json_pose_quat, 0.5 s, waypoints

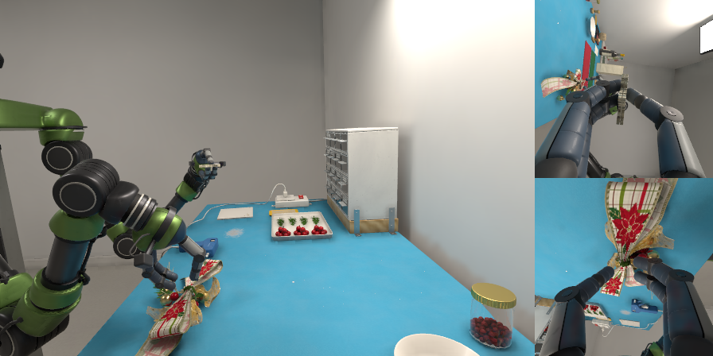R 618 -273 93, 16 32 -94, -98 -3 -18, 26, tips 0 -22 146, 12 21 147, -12 21 147. L 610 100 262, 45 -89 2, 3 4 100, 1, tips 0 9 144, 12 -9 146, -12 -9 146. Camera 808 -790 364, -3 99 -17, 100 2 -6
{"right": {"position": [0.618, -0.273, 0.093], "rotation": [0.171, -0.716, 0.675, 0.052], "gripper": 0.026, "thumb": [0.000, -0.022, 0.146], "index": [0.012, 0.021, 0.147], "middle": [-0.012, 0.021, 0.147]}, "left": {"position": [0.610, 0.100, 0.262], "rotation": [0.697, 0.678, 0.177, 0.150], "gripper": 0.001, "thumb": [0.000, 0.009, 0.144], "index": [0.012, -0.009, 0.146], "middle": [-0.012, -0.009, 0.146]}}

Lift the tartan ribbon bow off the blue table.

{"right": {"position": [0.623, -0.264, 0.065], "rotation": [0.174, -0.718, 0.672, 0.055], "gripper": 0.027, "index": [0.012, 0.022, 0.147]}, "left": {"thumb": [0.000, -0.015, 0.131], "index": [0.012, 0.017, 0.131], "middle": [-0.012, 0.017, 0.131]}}
